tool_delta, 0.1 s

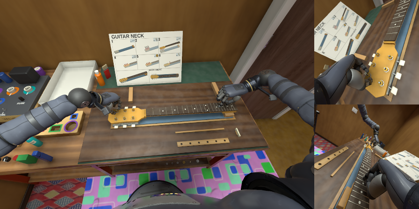R 326 562 403, -32 94 -12, -94 -33 -6, 0, tips 21 44 80, 17 50 125, 6 43 75, -10 40 66, -22 39 60. L -206 569 379, 0 100 0, -54 0 -84, 9, tips 15 -29 124, 16 -63 126, 6 -44 70, -10 -41 62, -22 -40 56. Base. Head -9 54. Camera 1492, 0 81 59, 100 0 0

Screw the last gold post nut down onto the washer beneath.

R499499502500500500501t500500500i499504501m500500500r500500500l499500500 L498500502500499449501t500500500i499499500m500500500r500500500l500500500 B500500500
